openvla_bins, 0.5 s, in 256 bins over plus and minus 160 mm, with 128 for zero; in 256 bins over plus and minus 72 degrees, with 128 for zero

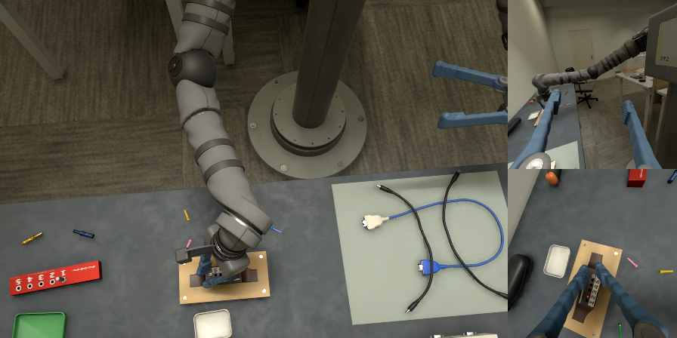R -101 232 926, -34 56 76, -50 -79 36, 13. L 351 -140 791, -98 -12 13, 17 -80 58, 124. Camera 1001, -1 -32 -95

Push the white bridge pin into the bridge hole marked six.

128 127 120 131 120 119 27 128 128 128 128 128 128 255
